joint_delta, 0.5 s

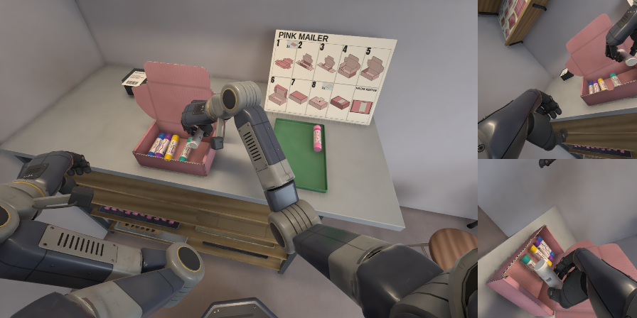R joints -18 49 -5 75 26 -79 -51, 602 70 968, 38 3 -93, 28 95 14, 21, tips 15 26 125, 21 61 126, 4 63 125, -13 58 122, -28 57 109. L joints -29 36 65 140 -1 -104 -38, 413 311 1021, 37 6 -93, -91 -16 -38, 29, tips 15 -25 124, 21 -69 125, 4 -68 125, -12 -69 122, -27 -71 109. Torso joints 559. Base. Head -6 50. Camera 111 -5 1416, 64 -6 -77, -10 -100 0

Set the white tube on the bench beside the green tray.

R642431523656544343393514t500491500i500511500m500510500r500510500l500513500 L499500500500499501500499t500500500m500500500r500500500l500500500 B500500500 E500500
